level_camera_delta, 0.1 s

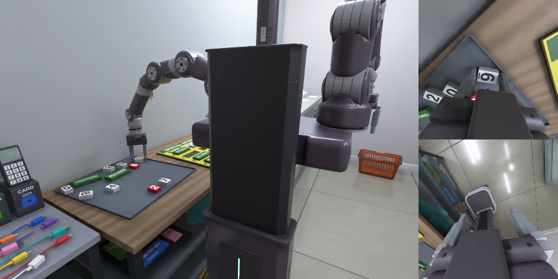R 526 218 819, 0 100 0, 72 0 -69, 94. L -367 432 1112, 0 100 1, 98 -1 19, 53. Base. Camera 457, -1 30 96, 100 2 0

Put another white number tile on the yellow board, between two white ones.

R500500500500500500500 L500500500500500500478 B500500500
